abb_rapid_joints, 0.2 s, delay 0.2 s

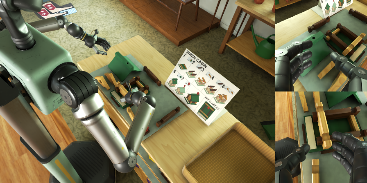R joints -10 40 -3 122 -68 -21 121, 409 -165 145, 31 60 -73, 93 -36 10, 44, tips 0 -32 145, 23 30 147, 0 30 147, -23 30 147. L joints 21 55 -31 114 -48 -6 145, 538 143 241, 42 -69 -59, -85 -52 0, 36, tips 0 28 145, 23 -26 147, 0 -26 147, -23 -26 147. Torso joints 891. Base. Camera -156 -684 1181, 48 38 -79, 64 -77 2
T_ROB_R: MoveAbsJ [-10.3,40.4,-2.8,121.7,-68.0,-20.7,120.9], vmax, fine, tool0;
T_ROB_R: g_MoveTo 44.4;
T_ROB_R: Set_thumb [0.0,-31.9,145.2];
T_ROB_R: Set_index [23.0,29.9,146.7];
T_ROB_R: Set_middle [0.0,30.2,146.7];
T_ROB_R: Set_ring [-23.0,30.0,147.0];
T_ROB_L: MoveAbsJ [20.8,55.4,-30.8,113.7,-47.6,-5.9,145.2], vmax, fine, tool0;
T_ROB_L: g_MoveTo 35.9;
T_ROB_L: Set_thumb [0.0,27.5,144.8];
T_ROB_L: Set_index [23.0,-25.8,146.6];
T_ROB_L: Set_middle [0.0,-26.1,146.8];
T_ROB_L: Set_ring [-23.0,-26.2,146.7];
Set_torso [891.2];
Set_base [0.0,0.0,0.0];

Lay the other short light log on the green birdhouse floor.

T_ROB_R: MoveAbsJ [-26.8,44.5,10.7,122.5,-64.1,-13.1,116.5], vmax, fine, tool0;
T_ROB_R: g_MoveTo 45.5;
T_ROB_R: Set_thumb [0.0,-32.4,145.3];
T_ROB_R: Set_index [23.0,29.5,146.8];
T_ROB_R: Set_middle [0.0,30.5,146.8];
T_ROB_R: Set_ring [-23.0,30.3,147.2];
T_ROB_L: MoveAbsJ [21.0,55.3,-30.9,113.6,-47.7,-5.9,145.2], vmax, fine, tool0;
T_ROB_L: Set_thumb [0.0,27.5,144.7];
T_ROB_L: Set_index [23.0,-25.6,146.5];
T_ROB_L: Set_middle [0.0,-26.1,146.7];
T_ROB_L: Set_ring [-23.0,-25.4,146.7];
Set_base [0.1,-0.2,0.0];
